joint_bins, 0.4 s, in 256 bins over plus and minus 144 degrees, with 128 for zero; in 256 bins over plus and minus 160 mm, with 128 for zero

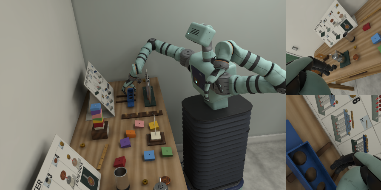R joints 96 79 -94 115 90 -87 95, 497 -316 938, -21 -22 -95, 96 -20 -17, 62, tips 13 2 105, 20 77 106, 5 77 105. L joints 100 137 -42 133 152 -125 85, 247 420 1222, -9 20 -98, -93 -37 1, 81, tips 13 10 103, 18 -89 104, 3 -90 105. Torso joints 224. Base. Camera 745 1248 1748, -19 -86 -47, -96 26 -9

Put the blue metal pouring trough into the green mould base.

125 127 127 127 124 130 128 197 128 128 128 128 128 128 128 128 128 128 128 128 128 128 128 128 255 128 128 128 128 128 128 128 128 128 128 128 128 128
